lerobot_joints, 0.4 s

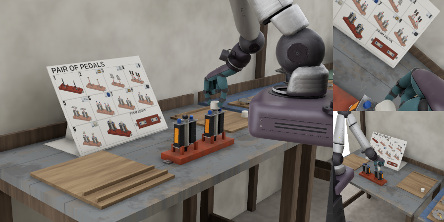R joints -1 35 -57 136 112 46 -126, 343 -219 949, 1 0 -100, 95 -31 1, 14, tips 15 27 124, 15 67 125, 7 45 63, -10 42 56, -22 42 51. Torso joints 736. Base. Camera -82 1117 1261, 40 -89 -24, -91 -41 1
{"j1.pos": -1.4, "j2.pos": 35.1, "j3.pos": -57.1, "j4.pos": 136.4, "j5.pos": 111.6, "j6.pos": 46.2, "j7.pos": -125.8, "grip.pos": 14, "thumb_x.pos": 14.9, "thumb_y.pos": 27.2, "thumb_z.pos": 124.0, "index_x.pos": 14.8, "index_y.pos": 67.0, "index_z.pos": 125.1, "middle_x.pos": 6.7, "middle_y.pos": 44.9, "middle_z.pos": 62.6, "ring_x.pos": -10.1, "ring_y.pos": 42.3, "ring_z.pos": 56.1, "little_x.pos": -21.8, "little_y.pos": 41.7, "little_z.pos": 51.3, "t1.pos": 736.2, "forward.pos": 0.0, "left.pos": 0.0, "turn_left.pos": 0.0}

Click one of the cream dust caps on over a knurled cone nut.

{"j1.pos": -0.3, "j2.pos": 37.9, "j3.pos": -55.5, "j4.pos": 136.5, "j5.pos": 114.9, "j6.pos": 48.0, "j7.pos": -128.0, "grip.pos": 0, "thumb_x.pos": 16.1, "thumb_y.pos": 37.0, "thumb_z.pos": 121.3, "index_x.pos": 16.3, "index_y.pos": 58.2, "index_z.pos": 122.8, "middle_x.pos": 6.7, "middle_y.pos": 45.0, "middle_z.pos": 62.6, "ring_x.pos": -10.2, "ring_y.pos": 42.6, "ring_z.pos": 55.8, "little_x.pos": -21.4, "little_y.pos": 41.7, "little_z.pos": 51.3, "t1.pos": 736.2, "forward.pos": 0.0, "left.pos": 0.0, "turn_left.pos": 0.0}
